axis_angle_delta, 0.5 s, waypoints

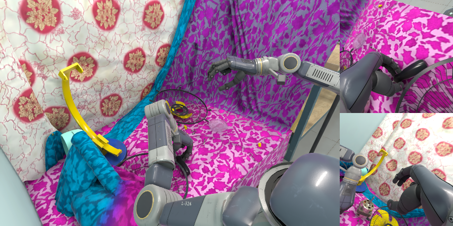R 513 -152 278, 50 50 -71, 50 50 71, 44, tips 15 18 124, 24 76 125, 6 76 125, -10 40 66, -21 39 59. L 517 23 18, 6 20 -98, 28 94 21, 19, tips 15 -30 125, 24 -64 125, 6 -65 125, -10 -40 66, -21 -39 60. Camera 73 441 675, 61 -52 -59, -66 -75 -2

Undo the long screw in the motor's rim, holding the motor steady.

right position: 0.0 0.0 -0.1; rotation: -0.91 -0.39 0.12 0.2; gripper: 4.4; thumb: 0.0 0.0 0.0; index: 0.0 0.0 0.0; middle: 0.0 0.0 0.0; ring: 0.0 0.0 0.0; little: 0.0 0.0 0.0
left position: 0.1 -0.1 0.1; rotation: -0.53 -0.19 0.83 0.8; gripper: 0.2; thumb: 0.1 -1.4 -0.4; index: -0.1 0.6 -0.2; middle: 0.0 0.6 -0.2; ring: 0.0 0.0 -0.3; little: 0.1 0.0 -0.3
